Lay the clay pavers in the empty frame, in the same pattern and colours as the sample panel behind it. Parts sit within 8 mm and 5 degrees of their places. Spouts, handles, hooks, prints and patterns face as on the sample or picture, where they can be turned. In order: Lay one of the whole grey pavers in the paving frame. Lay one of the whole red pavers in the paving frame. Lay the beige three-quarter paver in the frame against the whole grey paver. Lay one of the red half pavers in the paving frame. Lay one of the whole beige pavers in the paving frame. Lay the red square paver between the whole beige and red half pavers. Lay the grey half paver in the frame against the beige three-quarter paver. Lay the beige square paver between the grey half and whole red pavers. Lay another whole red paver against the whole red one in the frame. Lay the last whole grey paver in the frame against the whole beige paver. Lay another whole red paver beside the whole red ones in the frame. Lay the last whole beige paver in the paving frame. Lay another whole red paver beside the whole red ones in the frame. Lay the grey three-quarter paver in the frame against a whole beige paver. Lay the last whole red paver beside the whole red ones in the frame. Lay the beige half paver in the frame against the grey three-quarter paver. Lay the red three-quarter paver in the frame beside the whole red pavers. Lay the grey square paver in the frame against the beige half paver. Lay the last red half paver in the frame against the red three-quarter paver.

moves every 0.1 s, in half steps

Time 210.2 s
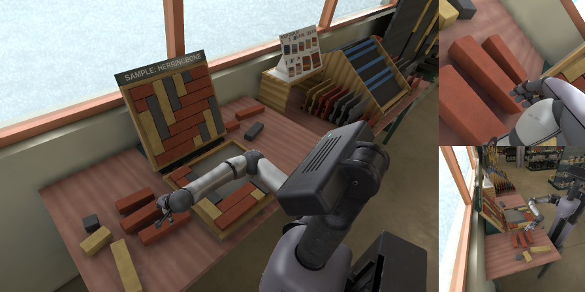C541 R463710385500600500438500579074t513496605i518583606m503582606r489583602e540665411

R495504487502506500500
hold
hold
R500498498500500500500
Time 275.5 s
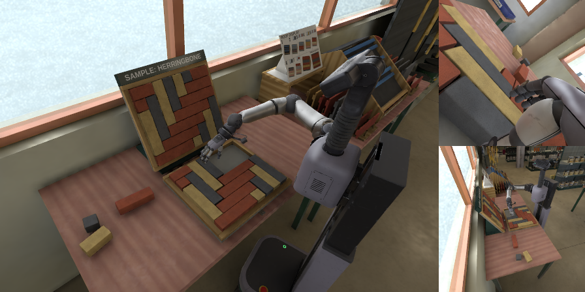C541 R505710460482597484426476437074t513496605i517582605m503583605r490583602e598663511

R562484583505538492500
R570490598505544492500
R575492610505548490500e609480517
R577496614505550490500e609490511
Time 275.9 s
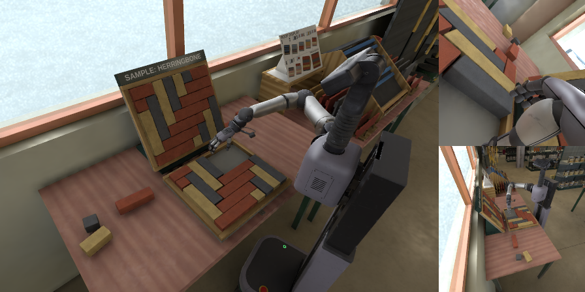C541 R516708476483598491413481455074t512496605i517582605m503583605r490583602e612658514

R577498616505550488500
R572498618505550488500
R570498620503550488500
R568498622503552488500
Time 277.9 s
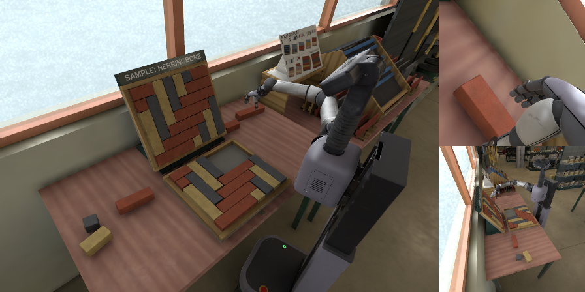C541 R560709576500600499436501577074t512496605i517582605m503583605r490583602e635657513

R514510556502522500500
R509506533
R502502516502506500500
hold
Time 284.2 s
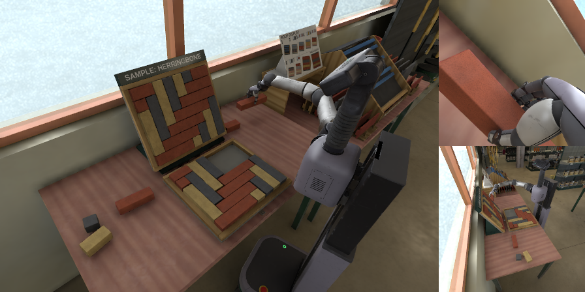C541 R562706583500600500445500583043t512512605i517567605m503567605r490568602e631656514

R492476461
R489476451500496500500
R486478440500496500500
R481480430500496500500
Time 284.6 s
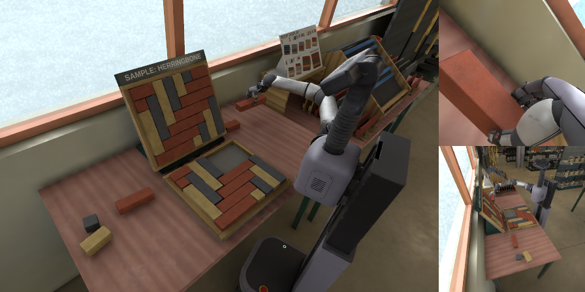C541 R560704577500600500443500582043t512512605i517567605m503567605r490568602e634656513

R480482418500494500500
R475482407500494500500
R476486399500494500500
R473486395500494500500e516508498
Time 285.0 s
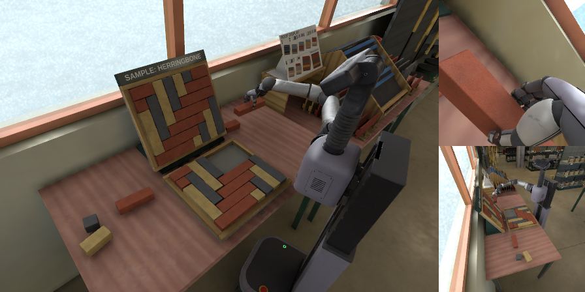C541 R556702564500600500441500581043t512512605i517567605m503567605r490568602e638656512

R473490391500494500500
R471490389500492500500
R470490384500492500500t502531491r500496500
R470490382500492500500
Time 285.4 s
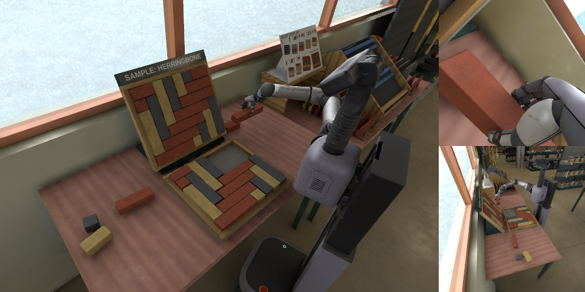C541 R551702546500600500438500578043t512512605i517567605m503567605r490568602e640657512

R468490378500492500500
R468492376500492500500
R467490372500492500500
R465492368500492500500
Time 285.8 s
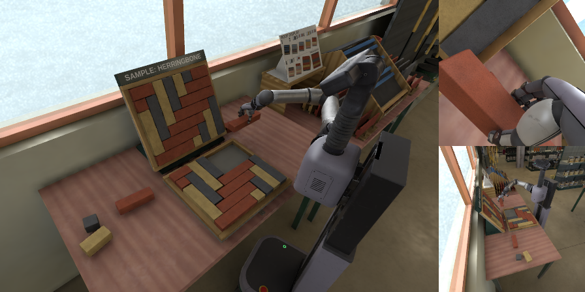C541 R546702529500600500435500576043t512512605i517567605m503567605r489568602e638656513

R466492364
R464492362500496500500e439490510
R464492362e427490509
R464492362e415486505
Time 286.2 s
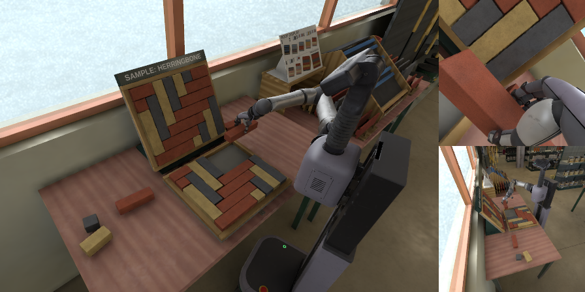C541 R540702506500600500433500574043t512512605i517567605m503567605r489568602e629654514

R464492364
R465492368
R468492378
R473492391
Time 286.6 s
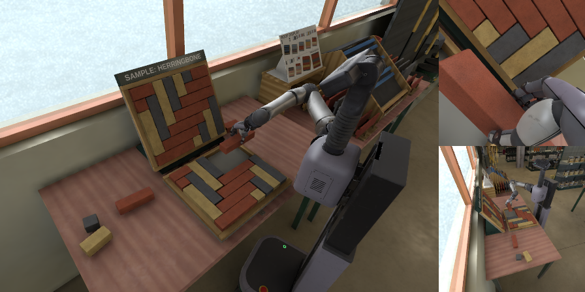C541 R534702486500600500433500574043t512512605i517567605m503567605r489568602e613651514

R479492409t503531491
R483492426
R488492444e449498485
R492492461e467502491
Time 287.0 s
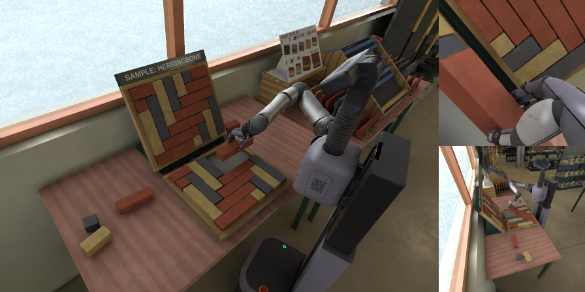C541 R531702475500600500433500574043t513512605i517567605m503567605r489568602e602648511

R494494475e479504494
Re490500497
hold
hold
hold
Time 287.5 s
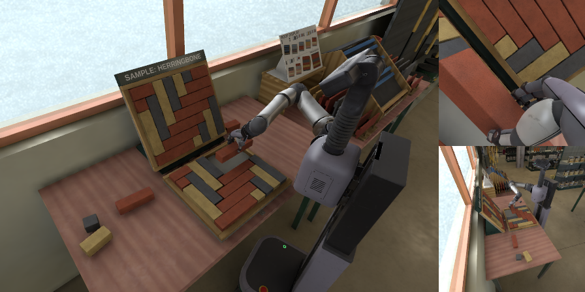C541 R531702473500600500433500574043t513512605i517567605m503567605r489568602e599649510

hold
hold
hold
R502492498
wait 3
R503500494
R503512490502498500500
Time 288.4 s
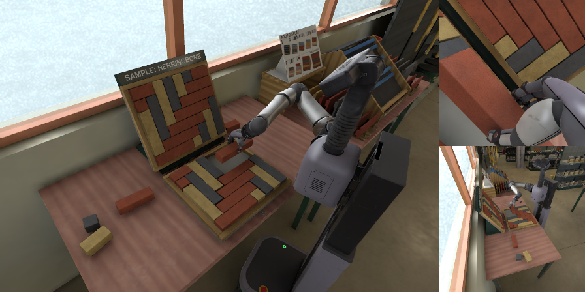C541 R531703473500600500433500574043t513512605i517567605m503567605r489568602e599649510

R503538490
R503562492
R503570494500498500500
R502568496
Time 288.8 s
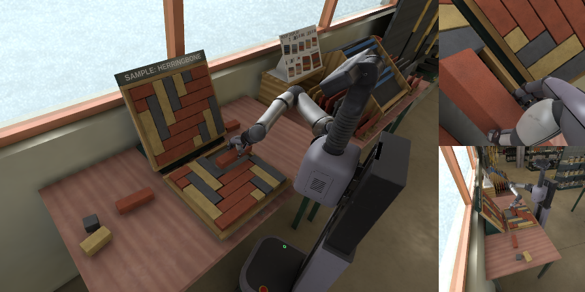C541 R531711472500600500432500573043t513512605i517567605m503567605r489568602e598652510

R502554496
R502542496
R502526496
R502516498
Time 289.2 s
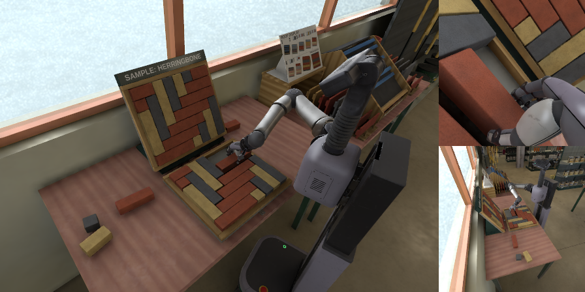C541 R531720472500600500432500573043t513512605i517567605m503567605r489568602e596656510

R502508498
R502506498
Rt500531491
hold
hold
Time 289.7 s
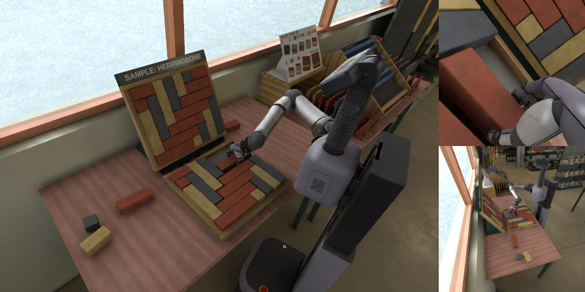C541 R531722473500600500432500573043t513512605i517567605m503567605r489568602e596657510

R502504496t500524494i500487498m501493498e500508500
Rt500508499i500495500m500497500r500499500e500508500
Rt500499500i500501500m500501500r500501500
Rt500498500i500502500m500502500r500502500
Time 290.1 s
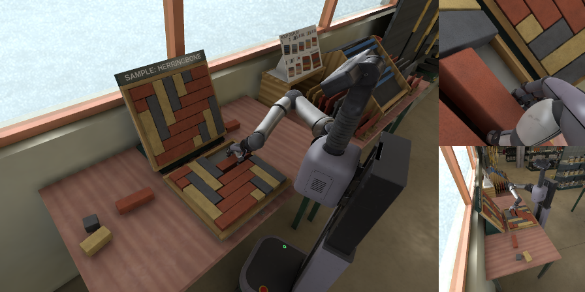C541 R531722472500600500432500573046t513510605i517568606m503569606r489568603e596658510

R500504498t500497500i500503500m500503500r500504500
R500502500498500498500t500496500i500504500m500504500r500505500
R498492502489502489500t500494500i500506500m500505500
R496482502476502477500t500497500i500502500m500502500r500501500
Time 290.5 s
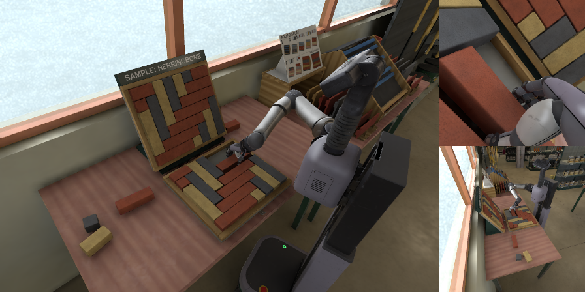C541 R531722473503600498432504573055t513505605i517574606m503573606r489573603e596658510

R496476502467502469500t500499500
R496474500463502466500t500501500
R503480492472502475500e506496503
R510486485
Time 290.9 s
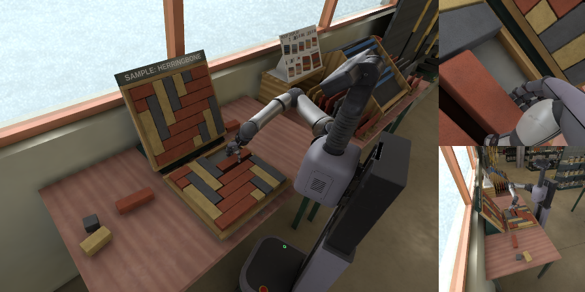C541 R531719472517597482435525572055t512506605i517573606m503573606r489573603e598655510

R516494482492500495500
R518498478
R516498482i500498500m500498500
R512498485
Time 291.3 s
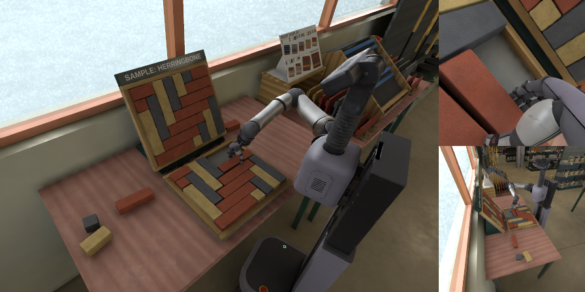C541 R534718469519596478436529571055t513506605i517574605m503574606r489573603e598656511

Rm500498499
Ri501498500m500498499
Ri501497500
Rm500498500
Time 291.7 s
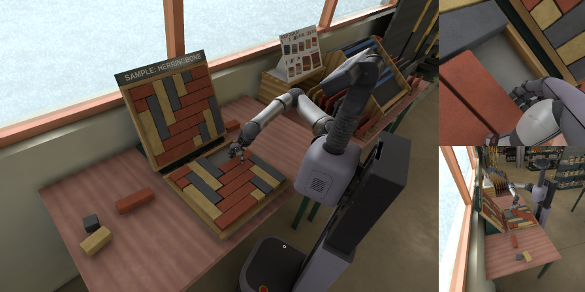C541 R535718469519596478435529571055t513506605i518573605m503573605r489573603e598656511

R500498496
Rm500498500
Rt500496500i499503500m500503500r500505500
R498492502t500491500i499509500m500509500r500509500
R493482505t500492500i499510500m500510500
R491466507506500505500i500506500m500507500
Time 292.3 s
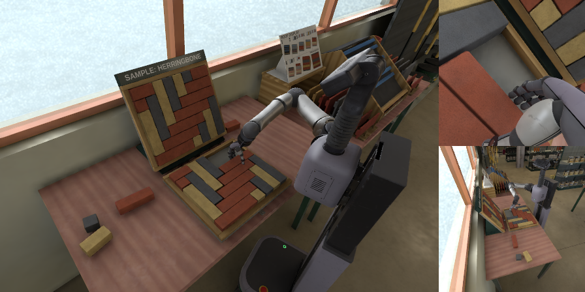C541 R534717469519596478435529571069t512499605i517580606m503580605r489580603e598655511

R493454505511500509500m500502500
R498452500515500512500
R500458498515500514500
R502468496518500516500
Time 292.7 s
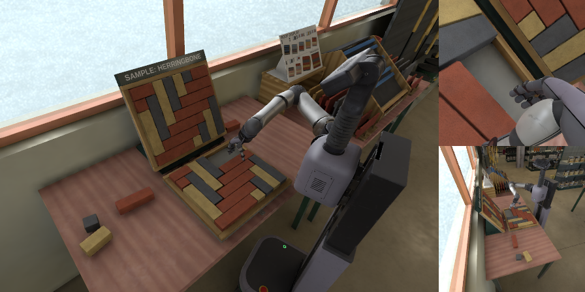C541 R534711470514598484434521572072t512497605i518582606m503582605r489582603e599652510

R502476496522500520500e496494496
R503484494524500521500
R503490494520500518500
R501494494515500514500
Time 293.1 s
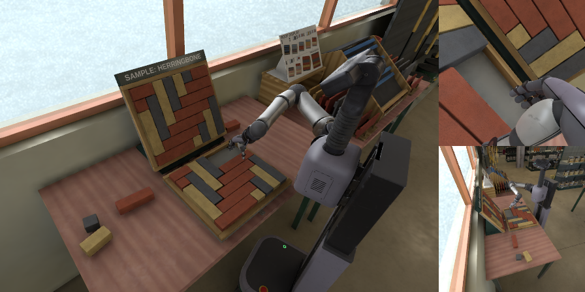C541 R534708470504600496433506574072t512497605i518582606m503582605r489582603e598651510

R500498496509500509500
hold
hold
hold
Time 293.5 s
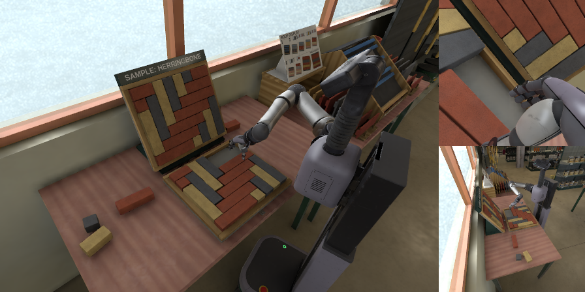C541 R534708470500600500433500574072t512497605i518582606m503582605r489582603e598650510

hold
hold
hold
hold
R498500500
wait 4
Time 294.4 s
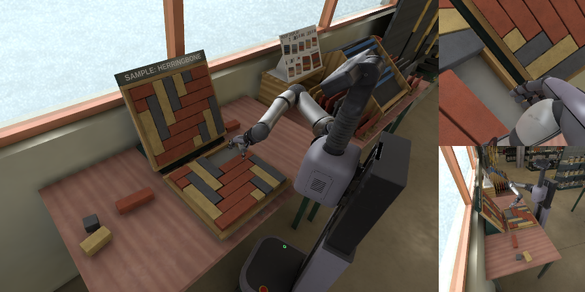C541 R533708470500600500433500574072t512497605i518582606m503582605r489582603e598651510

B501502501
B503509504
B506519508
R497498494502500500500 B509530512
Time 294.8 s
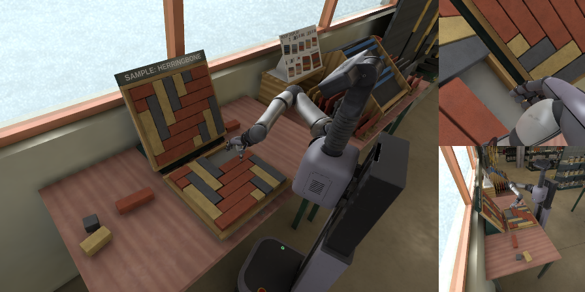C541 R529708466500600499432500573072t512497605i518582606m503582605r489582603e594651507

B512539515
B514547519
R498500498 B516554522
B518560525
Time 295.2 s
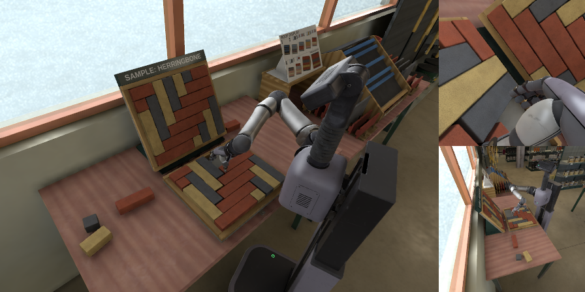C541 R509708447500600500428500569072t512497605i518582606m503582605r489582603e573650493

B519564526
B520567527
B520568528
B520568528
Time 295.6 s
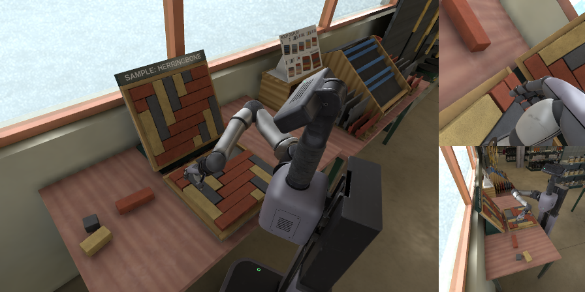C541 R484708419500600500422500563072t512497605i518582606m503582605r489582603e545650471

B519565527
B518562525
B517557523
B515550521
